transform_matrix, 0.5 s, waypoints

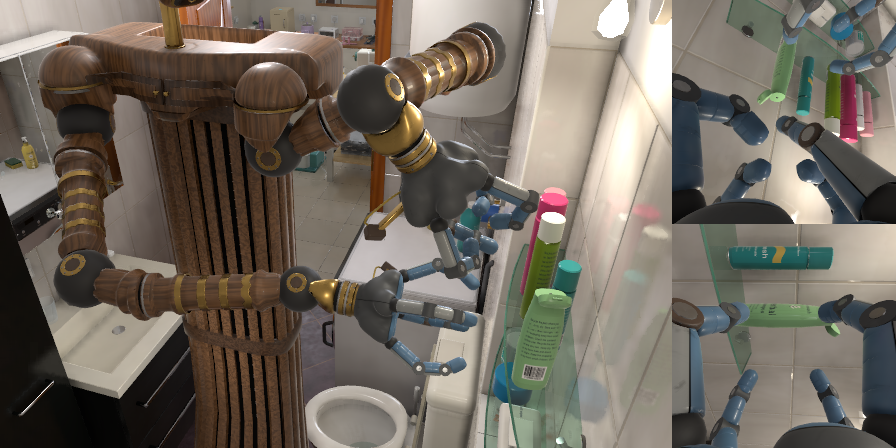R 365 692 107, -4 100 -5, 70 6 71, 111, tips 0 -66 179, 65 0 179, 0 65 179, -66 0 179. L 392 713 284, -23 59 -77, -23 -81 -54, 14, tips 0 0 178, 34 0 132, 0 -34 132, -34 0 132. Camera 1080 697 713, -82 -26 -52, -30 96 0
right matrix: -0.709 0.704 -0.037 0.365 0.008 0.060 0.998 0.692 0.705 0.707 -0.048 0.107; gripper: 0.111; thumb: 0.000 -0.066 0.179; index: 0.065 0.000 0.179; middle: 0.000 0.065 0.179; ring: -0.066 0.000 0.179
left matrix: 0.944 -0.231 -0.235 0.392 -0.051 -0.808 0.588 0.713 -0.325 -0.543 -0.774 0.284; gripper: 0.014; thumb: 0.000 0.000 0.178; index: 0.034 0.000 0.132; middle: 0.000 -0.034 0.132; ring: -0.034 0.000 0.132

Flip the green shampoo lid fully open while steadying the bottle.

done
